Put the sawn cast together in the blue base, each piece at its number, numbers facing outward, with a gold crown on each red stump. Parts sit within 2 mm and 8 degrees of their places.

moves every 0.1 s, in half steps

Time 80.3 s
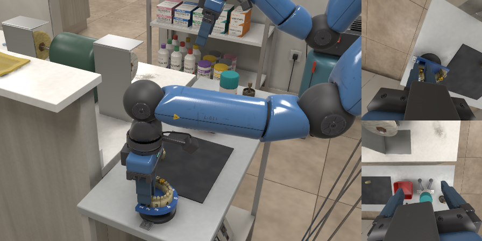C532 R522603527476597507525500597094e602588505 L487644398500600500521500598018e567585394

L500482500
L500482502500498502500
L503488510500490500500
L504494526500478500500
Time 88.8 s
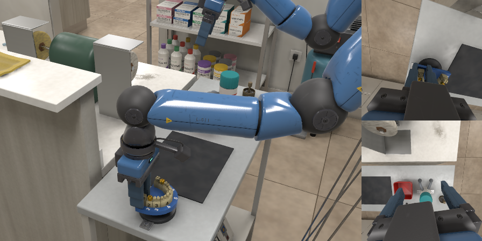C532 R521603527476597507525500597094e602588505 L484647400500600500535500594022e563583394

L502466500
L502450500
L512442505500500500540
L525436510500500500540
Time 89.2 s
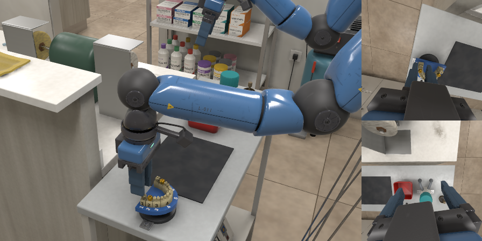C532 R521603527476597507525500597094e602588505 L485637400500600500535500594022e565584394

L537440513500500500540
L543450514500500500540
L537466513500500498540
L523482510500500498540
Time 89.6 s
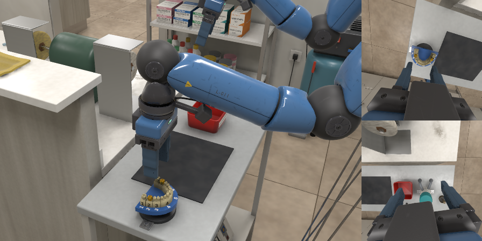C532 R522603527476597507525500597094e602588505 L493626403499600500535500594054e570587395

L510494505500500498540
L502500500
L500500500500500500500
hold
